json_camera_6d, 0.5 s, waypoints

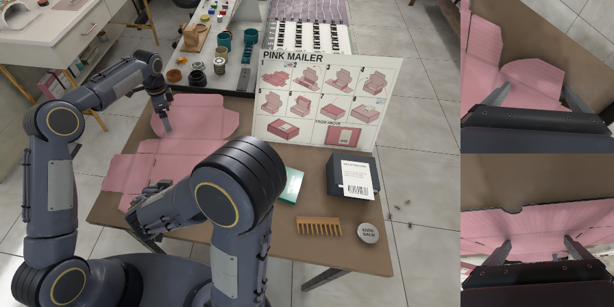R -165 99 740, 6 -18 98, -100 -3 5, 110. L -238 -135 904, 4 60 80, -29 -76 58, 110. Base. Camera 677, -3 -57 -82
{"right": {"position": [-0.165, 0.099, 0.740], "rotation": [-0.016, 0.984, 0.178, -0.998, -0.026, 0.054], "gripper": 0.110}, "left": {"position": [-0.238, -0.135, 0.904], "rotation": [-0.957, 0.253, -0.142, -0.287, -0.759, 0.584], "gripper": 0.110}, "base": [0.000, 0.000, 0.000]}

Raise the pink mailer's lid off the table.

{"right": {"position": [-0.164, 0.103, 0.749], "rotation": [-0.016, 0.987, 0.160, -0.998, -0.025, 0.055], "gripper": 0.110}, "left": {"position": [-0.238, -0.129, 0.903], "rotation": [-0.957, 0.254, -0.141, -0.288, -0.760, 0.583], "gripper": 0.110}, "base": [0.000, 0.000, 0.000]}
